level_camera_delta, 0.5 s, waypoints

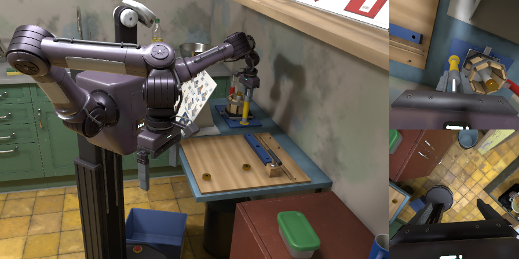R -60 498 735, 0 100 0, -50 0 -87, 110. L 299 690 1710, 0 100 0, -47 0 88, 25. Base. Camera 842, 2 46 89, 100 -5 0

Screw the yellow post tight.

R499500500500500500500 L500500499500500500511 B500500500
